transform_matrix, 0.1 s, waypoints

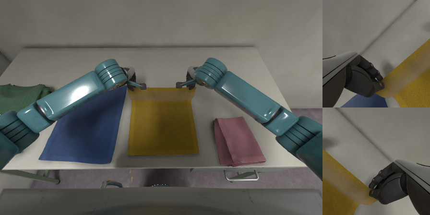R 540 -125 931, 6 0 -100, 100 0 6, 0, tips 14 42 123, 23 55 125, 5 56 125. L 534 123 932, 6 -1 -100, -100 1 -6, 0, tips 16 -40 123, 21 -56 125, 4 -55 125. Base. Head 0 57. Camera 114 0 1426, 54 0 -84, 0 -100 0
right matrix: 0.001 0.998 0.056 0.540 1.000 -0.001 0.002 -0.125 0.002 0.056 -0.998 0.931; gripper: 0.000; thumb: 0.014 0.042 0.123; index: 0.023 0.055 0.125; middle: 0.005 0.056 0.125
left matrix: -0.006 -0.998 0.057 0.534 -1.000 0.005 -0.006 0.123 0.006 -0.057 -0.998 0.932; gripper: 0.000; thumb: 0.016 -0.040 0.123; index: 0.021 -0.056 0.125; middle: 0.004 -0.055 0.125
base: 0.000 0.000 0.000
head: 0.000 0.998

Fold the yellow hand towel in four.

right matrix: -0.005 1.000 0.000 0.495 1.000 0.005 0.003 -0.127 0.003 0.000 -1.000 0.937; thumb: 0.019 0.069 0.109; index: 0.020 0.037 0.116; middle: 0.005 0.046 0.120
left matrix: -0.006 -1.000 -0.001 0.488 -1.000 0.006 -0.001 0.122 0.001 0.001 -1.000 0.937; thumb: 0.019 -0.068 0.110; index: 0.020 -0.037 0.116; middle: 0.004 -0.045 0.120
head: 0.000 0.990
